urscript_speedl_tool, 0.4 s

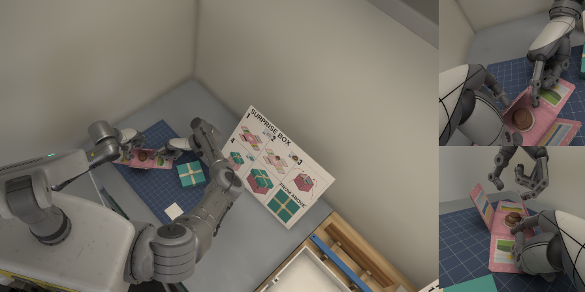R -71 1393 727, -30 88 -37, -92 -16 37, 0, tips 27 86 102, 31 119 131, 5 43 71, -11 40 63. L -195 1321 730, 17 96 -22, -47 -11 -88, 26, tips 15 -22 122, 17 -81 123, 7 -47 81, -11 -44 71. Base. Camera 1393, 9 86 51, 99 -10 0

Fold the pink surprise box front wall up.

speedl(in_tool([0.001, 0.000, 0.000, 0.00, 0.00, 0.00]), a=5) # right
rq_move(255) # right
set_thumb([0.000, 0.000, 0.000]) # right
set_index([0.000, 0.000, 0.000]) # right
set_middle([0.000, 0.000, 0.000]) # right
set_ring([0.000, 0.000, 0.000]) # right
speedl(in_tool([-0.021, -0.072, -0.034, 0.12, 0.09, -0.07]), a=5) # left
rq_move(192) # left
set_thumb([0.000, 0.000, 0.000]) # left
set_index([0.000, 0.000, 0.000]) # left
set_middle([0.000, 0.000, 0.000]) # left
set_ring([0.000, 0.000, 0.000]) # left
set_base([0.000, 0.000, 0.000])
